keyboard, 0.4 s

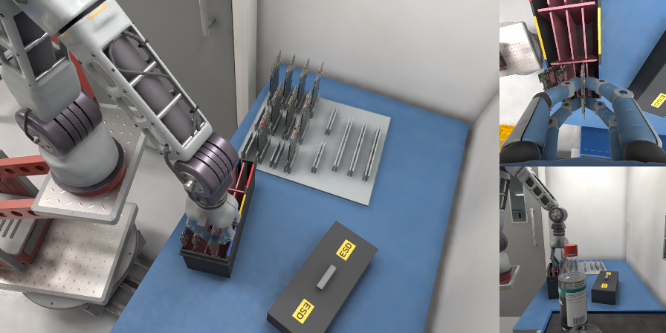R -73 746 331, -3 100 2, 95 3 -30, 0, tips 18 -7 146, 18 9 146, -18 9 146, -18 -8 146. Base. Camera 916, 0 84 54, 100 0 0

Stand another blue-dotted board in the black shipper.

> f17 j1
